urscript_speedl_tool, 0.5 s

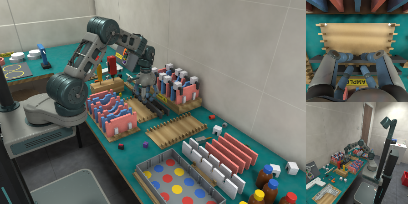R -33 639 1074, 0 100 0, 20 0 98, 37, tips 0 -28 157, 28 0 157, 0 28 157, -28 0 157. Base. Camera 699, 0 53 85, 100 -1 0

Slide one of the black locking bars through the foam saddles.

speedl(in_tool([0.001, 0.000, 0.024, 0.00, 0.00, 0.00]), a=5)
rq_move(199)
set_thumb([0.000, 0.006, 0.000])
set_index([-0.005, 0.000, 0.000])
set_middle([0.000, -0.005, -0.001])
set_ring([0.004, 0.000, 0.000])
set_base([0.000, 0.000, 0.000])
